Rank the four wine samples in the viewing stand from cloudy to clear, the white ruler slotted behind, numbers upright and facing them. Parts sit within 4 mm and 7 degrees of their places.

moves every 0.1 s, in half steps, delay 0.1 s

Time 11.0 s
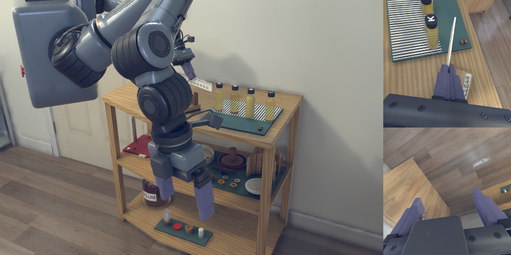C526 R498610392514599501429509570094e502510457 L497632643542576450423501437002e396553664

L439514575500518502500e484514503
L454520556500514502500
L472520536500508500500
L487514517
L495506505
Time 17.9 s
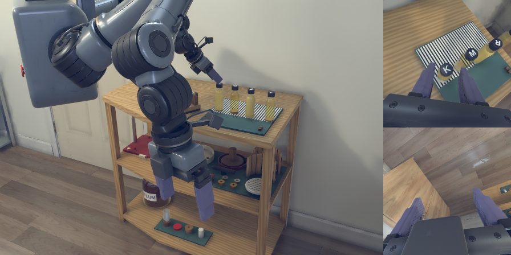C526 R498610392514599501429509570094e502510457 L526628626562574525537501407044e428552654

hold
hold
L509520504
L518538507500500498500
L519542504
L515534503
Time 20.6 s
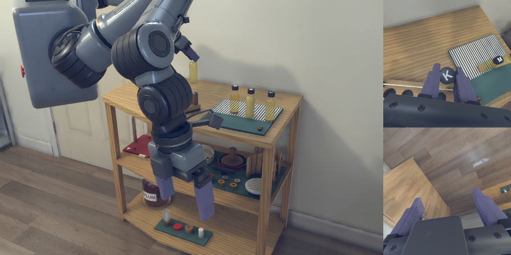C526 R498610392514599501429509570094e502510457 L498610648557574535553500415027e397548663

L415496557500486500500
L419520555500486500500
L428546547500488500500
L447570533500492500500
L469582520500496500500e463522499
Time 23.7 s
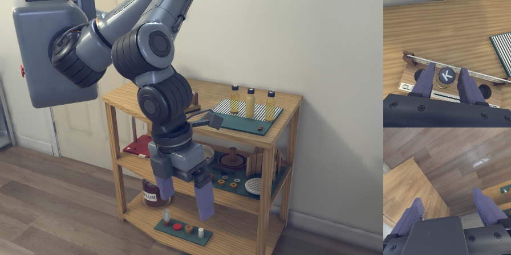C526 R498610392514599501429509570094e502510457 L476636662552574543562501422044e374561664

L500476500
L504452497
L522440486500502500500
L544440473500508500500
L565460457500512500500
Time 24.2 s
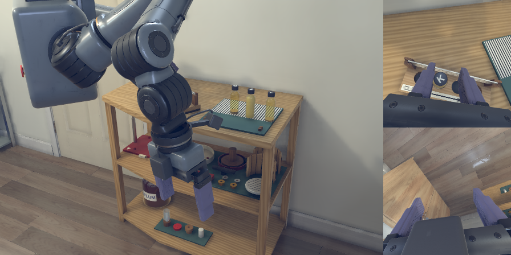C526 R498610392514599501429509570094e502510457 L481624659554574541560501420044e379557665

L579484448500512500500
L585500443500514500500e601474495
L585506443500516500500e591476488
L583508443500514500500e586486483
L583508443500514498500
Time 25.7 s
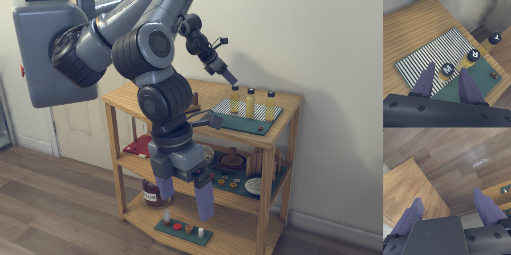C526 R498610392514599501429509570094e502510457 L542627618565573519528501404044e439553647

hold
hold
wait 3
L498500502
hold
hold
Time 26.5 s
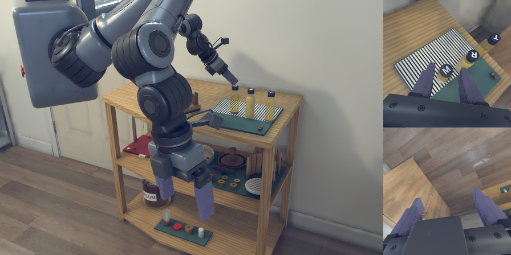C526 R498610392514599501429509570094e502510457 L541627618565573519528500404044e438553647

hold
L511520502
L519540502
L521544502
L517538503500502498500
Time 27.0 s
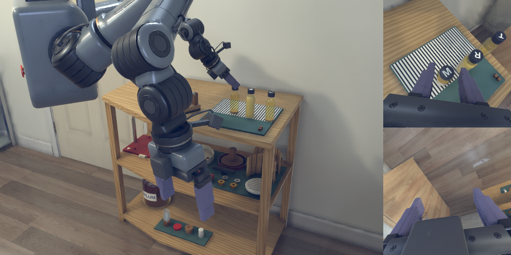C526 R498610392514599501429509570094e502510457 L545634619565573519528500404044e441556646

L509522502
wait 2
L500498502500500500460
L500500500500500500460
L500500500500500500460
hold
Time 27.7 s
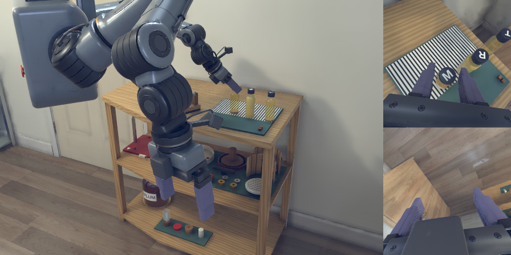C526 R498610392514599501429509570094e502510457 L546637619566573518527500404044e441558645

L500500500500500500460
L500500500500498500473
L500496500
L498474500
L491448504
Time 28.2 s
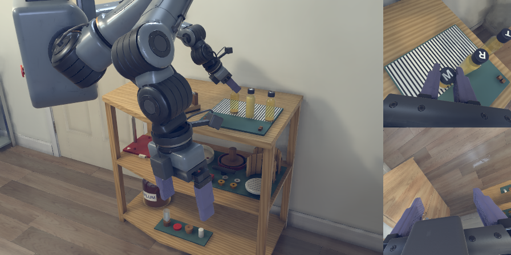C526 R498610391514599501429509570094e502510457 L545635619566573519527500404027e441557646

L462438516500498500500e466460523
L431442524500494500500
L414450529500492500500
L410458532500490500500
L408462532500490500500
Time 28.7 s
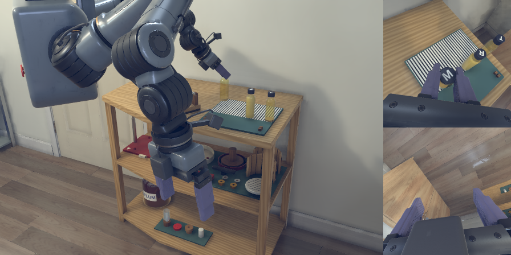C526 R498610392514599501429509570094e502510457 L527620625565572523533500406027e426549655

L406466532500490502500
L405468533500492502500
L405472533500492500500e415490525
L406492532500490500500
L414516529500490500500
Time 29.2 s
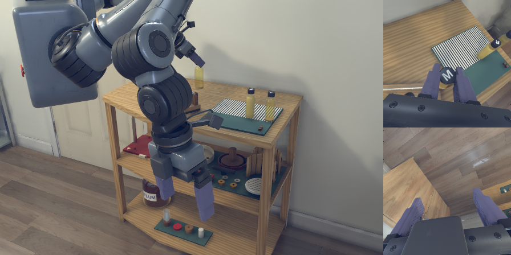C526 R498610392514599501429509570094e502510457 L504612633563572527540500408027e403547662

L443554519
L473584509
L490578502
L496554501
L498528500
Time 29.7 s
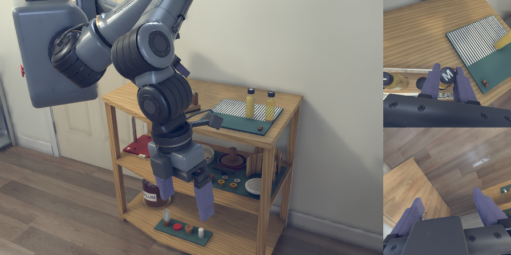C526 R498610391514599501429509570094e502510457 L493629637562573530543500410027e396556665

L500508500498498500500
hold
L502498502500500500500
hold
hold
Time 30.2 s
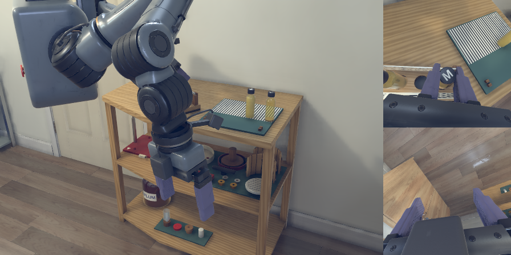C526 R498610392514599501429509570094e502510457 L493631637562573529544500410027e396557665

hold
hold
L500498498
hold
hold
L502500500
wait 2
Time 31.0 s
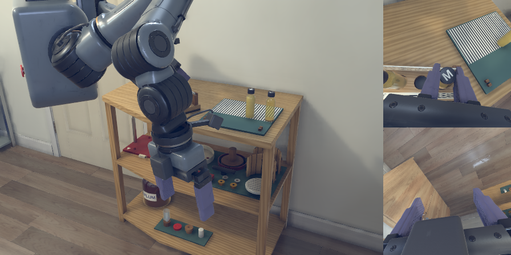C526 R498610392514599501429509570094e502510457 L493631636562573529543500410027e396557665

L498500500
L498504500502500502500e506496499
L498506500e508494498
L500508500
L500510500
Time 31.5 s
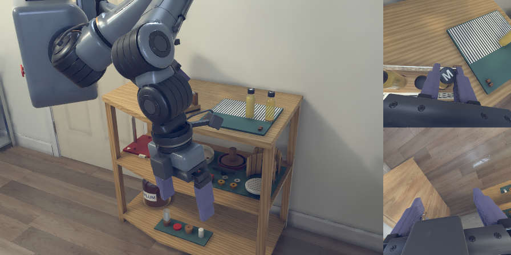C526 R498610392514599501429509570094e502510457 L493632636561573530544501410027e397556664

L500510500
L500510500
L498510500
L500510500
L500510500
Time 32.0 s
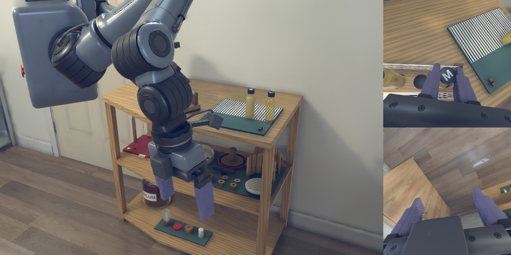C526 R498610392514599501429509570094e502510457 L493635636561573530544501410027e398558664

L500510500
L500508500
L500502500
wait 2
L500502500500500500517
hold
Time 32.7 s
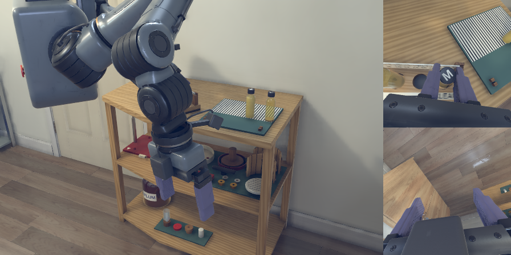C526 R498610392514599501429509570094e502510457 L493636636561573530544501410027e398558664

hold
hold
hold
hold
L500490500
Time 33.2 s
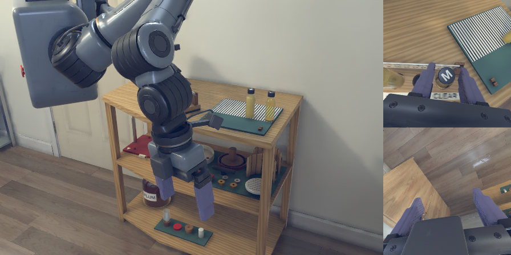C526 R498610392514599501429509570094e502510457 L493637636561573530544501410044e398559664

L500466500
L509446496
L532436486500504500500
L556444475500506500500e559464487
L577468465500506500500e579466478
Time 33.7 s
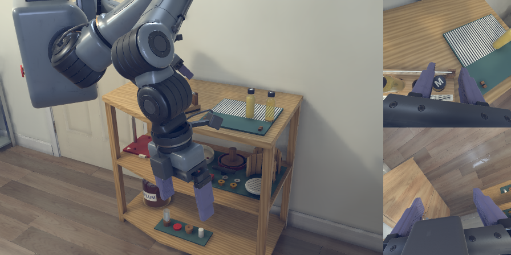C526 R498610392514599501429509570094e502510457 L502623633562573528541501409044e404552663

L590488458500508500500
L591500456500510500500
L591506456500510498500
L589508456500508498500
L591508456500508498500
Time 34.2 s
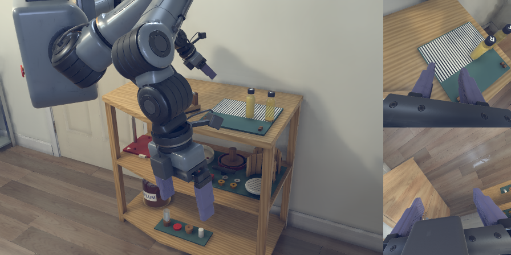C526 R498610392514599501429509570094e502510457 L525623622564573523534500406044e427550654

L592508458502510498500
L592508458500510500500e566504452
L589506456500510500500e563504449
L589506456500508498500e563508445
L591508456500508498500
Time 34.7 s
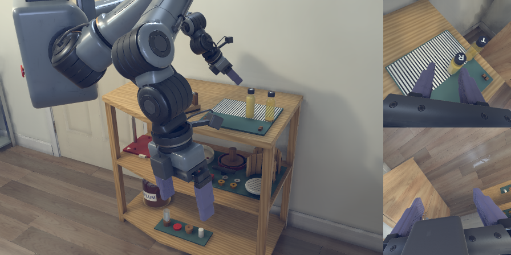C526 R498610392514599501429509570094e502510457 L550625609566573518525500403044e447552640

L592506458500510498500
L590506460500510498500
L579506464500508498500
L562504472502506498500
L539504482
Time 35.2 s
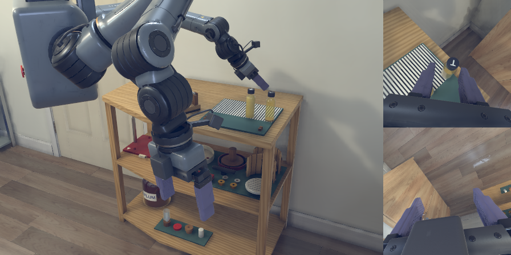C526 R498610392514599501429509570094e502510457 L573627599568572512518500402044e461557623

L517502493500502500500
L504500499
hold
hold
hold
hold
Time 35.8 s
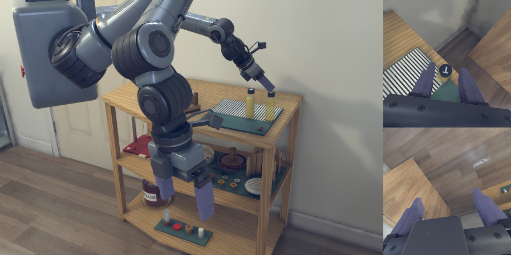C526 R498610392514599501429509570094e502510457 L575627598568572512517500401044e462558620

L500500502
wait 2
L509522502
L517542505
L519544502
L517534503
L511522502
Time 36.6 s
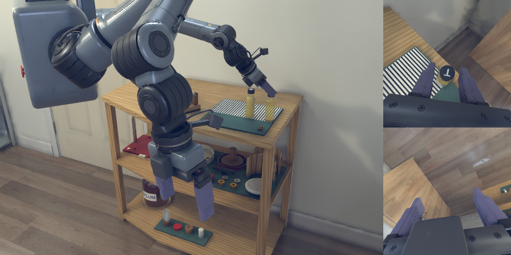C526 R498610392514599501429509570094e502510457 L579636599568572512517500401044e464563616

hold
hold
L500500500500500500460
L500500500500500500460
L500500500500500500460
hold
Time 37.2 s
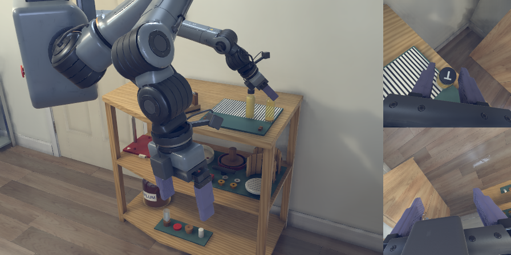C526 R498610392514599501429509570094e502510457 L579637599568572512517500401034e464564615

L500500500500500500465
hold
L500494500
L500472500
L500446500
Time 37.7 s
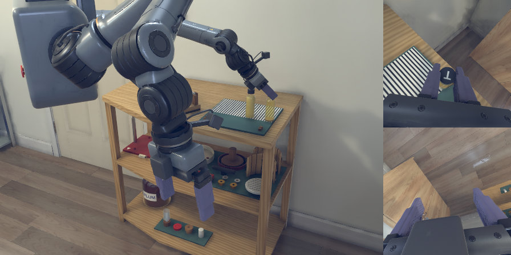C526 R498610392514599501429509570094e502510457 L579636599568572512517500401027e464563616

L500418502
L498402502
L491398506500498500500e486440513
L476404513500496500500e480438522
L454418525500494500500
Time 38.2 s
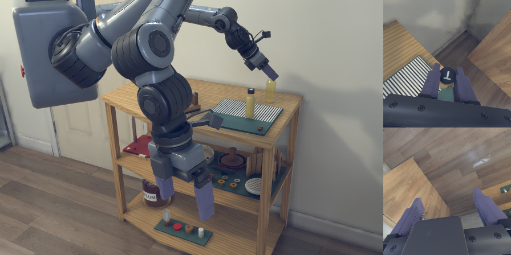C526 R498610392514599501429509570094e502510457 L576609600568572513518500402027e461548620

L436436535500494500500
L421462544500492500500
L412480548500490500500
L408492551500490500500
L408496551500490500500
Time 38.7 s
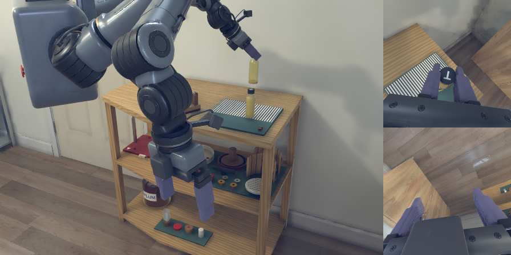C526 R498610392514599501429509570094e502510457 L557599610568572518525500403027e445541638

L408498551500488502500
L406498551500488502500e430490550
L408496551500490500500e426492549
L406498551500490500500e423498546
L408498551500490502500
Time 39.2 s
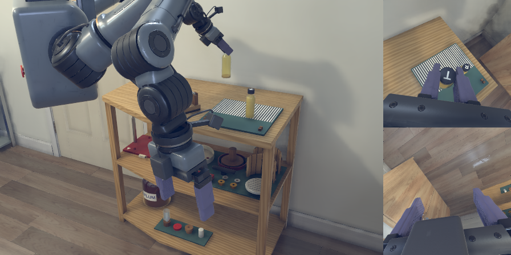C526 R498610392514599501429509570094e502510457 L531598624566571524535500406027e425539653

L406498551500490502500
L406496551498488500500
L406498551498488500500
L408500551500490500500
L410506550500490502500
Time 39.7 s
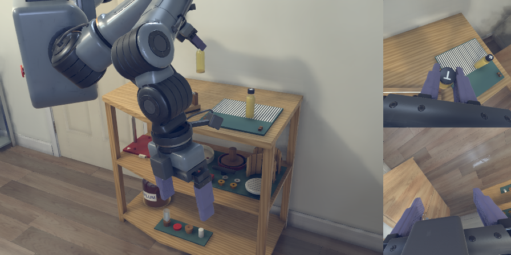C526 R498610392514599501429509570094e502510457 L505596638563572531544500410027e401543662

L413524547500490502500
L424548541500490500500
L445574529e438538506
L469592516500496500500
L487598507
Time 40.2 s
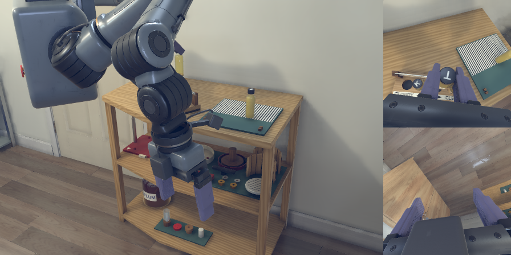C526 R498610392514599501429509570094e502510457 L486609649560572536551500414027e383553665

L496596501
L498578500
L498554502
L498526500
L500508500
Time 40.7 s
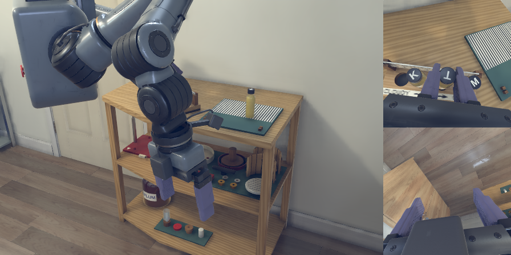C526 R498610392514599501429509570094e502510457 L484630650560572536552500414027e382560665

hold
hold
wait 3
L502498498
hold
hold
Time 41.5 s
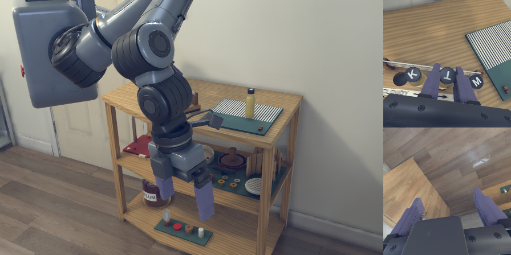C526 R498610392514599501429509570094e502510457 L485631649560572536551500414027e382560665

hold
L498510502
L498520502
L498526500500500502500
L500526500500500502517
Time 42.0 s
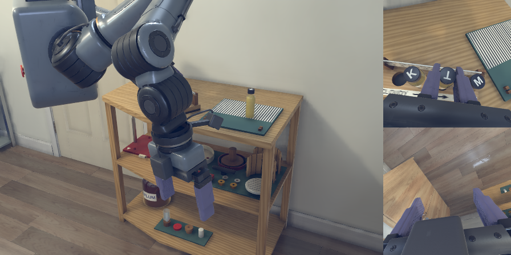C526 R498610392514599501429509570094e502510457 L485634649560572536552500414027e382561665

L500516500
hold
hold
hold
hold
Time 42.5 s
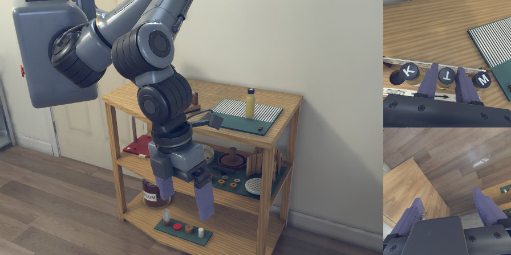C526 R498610392514599501429509570094e502510457 L485636649559572536551501414044e383561665

L500496500
L500474500
L506448497e504480499
Re500500500 L526438487500504500500e531468500
L552442472500506500500
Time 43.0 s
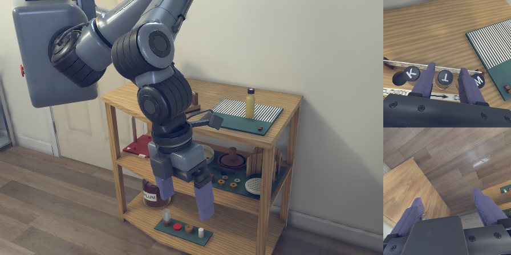C526 R498610392514599501429509570094e503510456 L486628649559572536551500414044e385557665

L572462460500508500500
L588484448500508500500
L591504446500510500500
L591506446500510500500
L587508446500510500500e594490469
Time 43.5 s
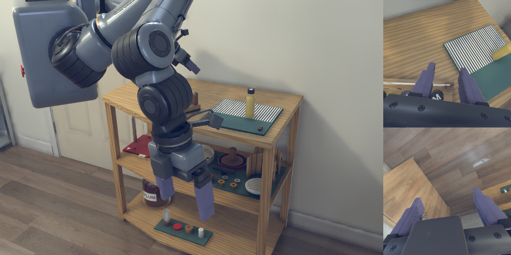C526 R498610392514599501429509570094e502510457 L508623636562572530543500410044e412553661

L589508446500510500500e587492465
L589508446500510500500e582502462
L589508446500510498500e576502459
L590508448500510498500
L589508446500510500500
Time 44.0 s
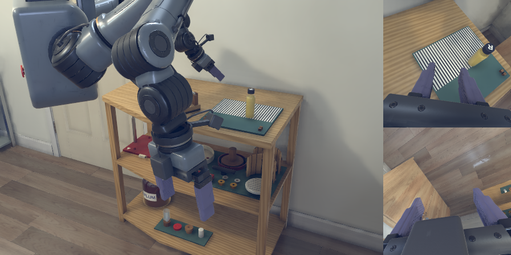C526 R498610392514599501429509570094e502510457 L533625621565572524535500406044e435552649

L587508446500510500500
L584506449500510500500
L568506460500508498500
L548504472500506498500
L524502487
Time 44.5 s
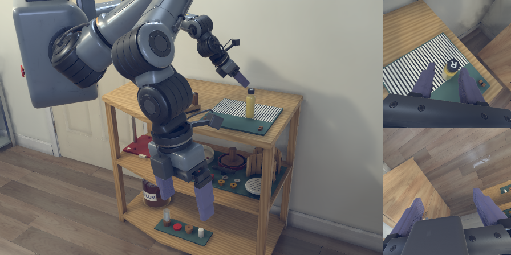C526 R498610392514599501429509570094e502510457 L556627607567572518526500404044e450555636

hold
hold
hold
hold
hold
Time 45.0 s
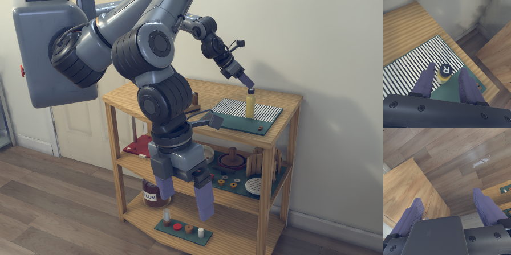C526 R498610392514599501429509570094e502510457 L556627607567572518526500403044e451555636

hold
L500500502
hold
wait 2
L509522502
L519542504
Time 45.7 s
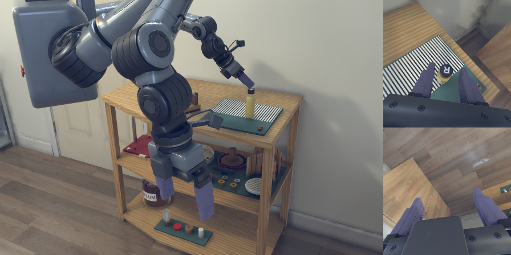C526 R498610392514599501429509570094e502510457 L557629608567572518526500404044e451557636

L519544504
L517534503500502500500
L511520502
hold
hold
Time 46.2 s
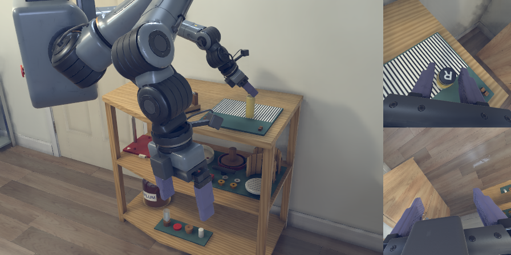C526 R498610392514599501429509570094e502510457 L561637608567572518525500403044e453561633

L498500500500500500460
L500500500500500500460
L500500500500500500460
L500500500500500500463
hold
hold
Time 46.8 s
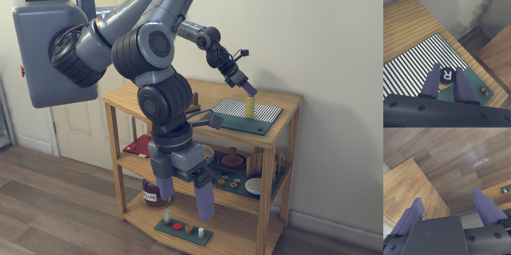C526 R498610392514599501429509570094e502510457 L561637608567572518525500403027e453561633

L500496500
L500474500
L496448503500498500500e494464503
L477432519500496500500e480454520
L452430538500492500500e461458540
L430446550500490500500
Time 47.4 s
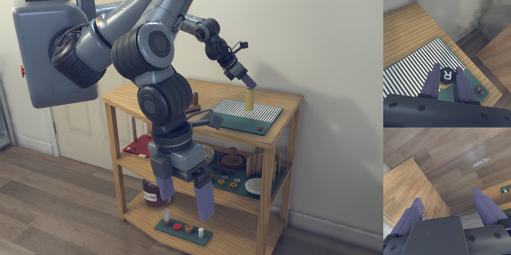C526 R498610391514599501429509570094e502510457 L557625611567572519528500404027e449553638

L424460558500488500500
L420470560500486500500
L416472561500486500500
L416476561500488500500
L417476563500488500500
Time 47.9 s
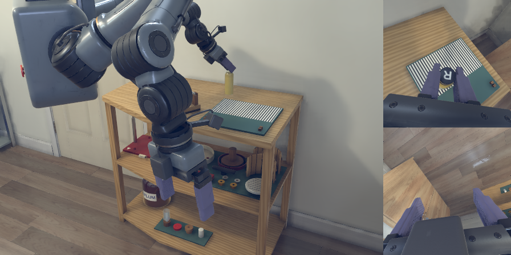C526 R498610392514599501429509570094e502510457 L533614629564572527540500408027e430548653

L416474561500486500500e425484535
L416476561500486502500
L417476563500486502500
L417474563500486500500
L416474561500486500500
